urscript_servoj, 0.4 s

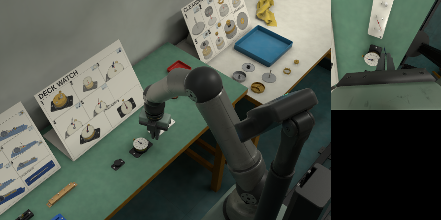R joints -14 27 -21 117 15 39 50, 485 -25 930, 0 0 -100, -92 -40 0, 5. Torso joints 538. Camera -234 702 2218, 45 -49 -74, -74 -67 0
servoj([-0.2444, 0.4648, -0.3595, 2.0447, 0.2560, 0.6741, 0.8765])
rq_move(244)
set_torso([0.538])

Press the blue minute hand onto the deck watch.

servoj([-0.1527, 0.4903, -0.1601, 1.9669, 0.1164, 0.6916, 0.3096])
rq_move(253)
